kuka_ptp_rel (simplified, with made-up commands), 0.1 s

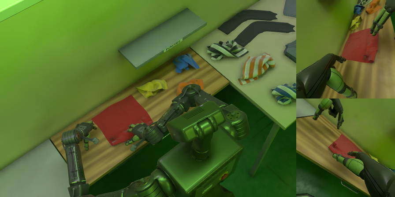R joints 64 10 -89 118 28 -107 98, 365 48 876, 0 1 -100, 100 0 0, 50, tips 77 65 100, 25 125 114, 5 136 116, -15 100 120, -36 101 102. L joints 42 44 -34 93 72 -72 -23, 527 228 889, 0 -1 -100, -64 77 0, 96, tips 15 12 123, 24 -104 125, 6 -107 125, -10 -41 66, -21 -39 60. Torso joints 416. Base. Camera -325 439 2433, 46 -31 -83, -62 -79 -5

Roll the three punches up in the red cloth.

R: GRIP(96.0)
R: SET_thumb({thumb_x -17.5, thumb_y -13.3, thumb_z -0.5})
R: SET_index({index_x -0.4, index_y -3.1, index_z 1.5})
R: SET_middle({middle_x 0.0, middle_y -3.6, middle_z -0.1})
R: SET_ring({ring_x 0.4, ring_y -2.6, ring_z -13.8})
R: SET_little({little_x 2.6, little_y -5.8, little_z -16.5})
